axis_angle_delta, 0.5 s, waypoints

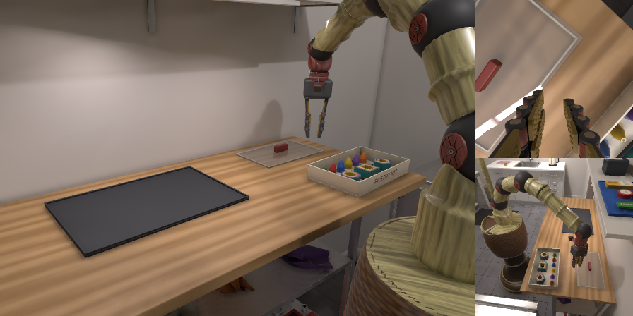R 456 -626 102, 0 0 -100, -96 -29 0, 25. Base. Camera 136 634 446, 41 -85 -33, -90 -45 2

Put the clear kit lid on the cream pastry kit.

position: 10.4 -0.4 -2.6; rotation: -0.01 0.01 -1.00 34.3
base: 0.0 0.0 0.0
